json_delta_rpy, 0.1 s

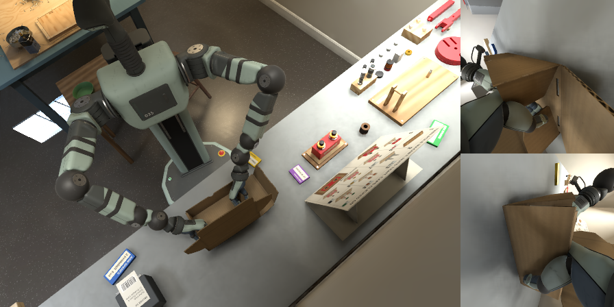R 567 -56 25, 64 7 -77, -9 100 1, 7, tips 11 21 104, 16 39 97, 3 43 100, -10 42 99. L 527 135 27, 74 20 -64, -7 97 23, 0, tips 12 -33 104, 14 -45 105, 4 -41 103, -10 -37 101. Base. Camera 903 73 1170, -47 8 -88, 43 89 -15

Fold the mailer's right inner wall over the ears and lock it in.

{"right": {"position": {"x": -0.1, "y": 0.3, "z": -3.3}, "grip": 0.00}, "left": {"grip": 0.01}}
